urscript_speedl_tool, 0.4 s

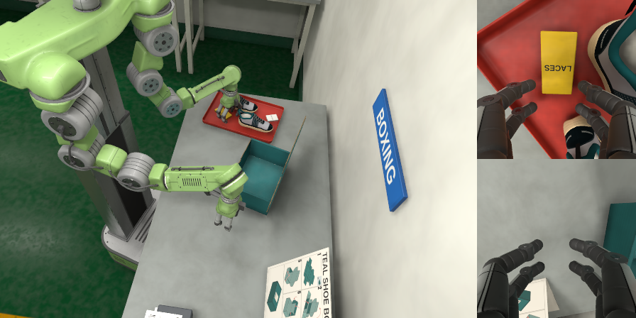R 37 1044 511, 0 100 0, 38 0 92, 36, tips 18 -26 147, 18 26 147, -18 26 147, -18 -26 147. L 37 1185 1134, 0 100 0, 73 0 68, 57, tips 18 37 147, 18 -37 146, -18 -36 146, -18 37 146. Base. Camera 2014, 6 80 59, 100 -7 0

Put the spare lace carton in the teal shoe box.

speedl(in_tool([0.000, 0.000, 0.000, 0.00, 0.00, 0.00]), a=5) # right
rq_move(182) # right
set_thumb([0.000, 0.000, 0.000]) # right
set_index([0.000, 0.000, 0.000]) # right
set_middle([0.000, 0.000, 0.000]) # right
set_ring([0.000, 0.000, 0.000]) # right
speedl(in_tool([0.000, 0.000, 0.027, 0.00, 0.00, 0.00]), a=5) # left
rq_move(139) # left
set_thumb([0.000, 0.000, 0.000]) # left
set_index([0.000, 0.000, 0.000]) # left
set_middle([0.000, 0.000, 0.000]) # left
set_ring([0.000, 0.000, 0.000]) # left
set_base([0.000, 0.000, 0.000])
